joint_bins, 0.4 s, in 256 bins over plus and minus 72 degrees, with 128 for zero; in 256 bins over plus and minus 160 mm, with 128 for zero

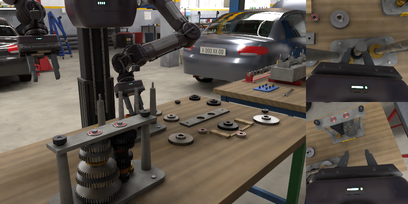R joints 80 94 -93 129 -47 -26 -66, 456 -353 282, 57 0 -82, 0 -100 0, 50. L joints 40 23 -96 104 -20 -81 -63, 371 -19 89, 56 2 -83, 4 -100 0, 37. Torso joints 859. Base. Camera 1292 -512 439, -82 50 -29, 53 85 -1

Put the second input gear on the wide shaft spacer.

128 128 128 128 128 128 128 116 128 128 128 128 128 128 128 123 128 128 128 128
